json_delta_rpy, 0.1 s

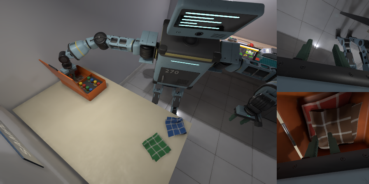R 153 -851 71, 3 -2 -100, -93 37 -4, 26. L 337 389 150, -6 2 -100, -18 -98 0, 54. Base. Camera 851 -185 831, -66 -8 -74, -19 98 6

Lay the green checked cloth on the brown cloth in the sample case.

{"right": {"position": {"x": 0.1, "y": 1.0, "z": 15.0}, "rotation": {"roll": 0.0, "pitch": -0.6, "yaw": 0.1}, "grip": 0.29}}
